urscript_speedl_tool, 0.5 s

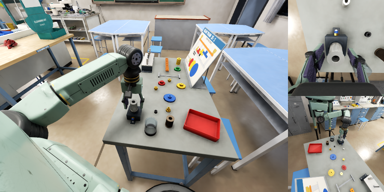R -50 409 394, 0 100 0, 99 0 -12, 63. Base. Camera 494, 0 67 74, 100 0 0

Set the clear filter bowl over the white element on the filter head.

speedl(in_tool([-0.020, 0.019, -0.113, 0.00, 0.00, -0.95]), a=5)
rq_move(84)
set_base([0.000, 0.000, 0.000])
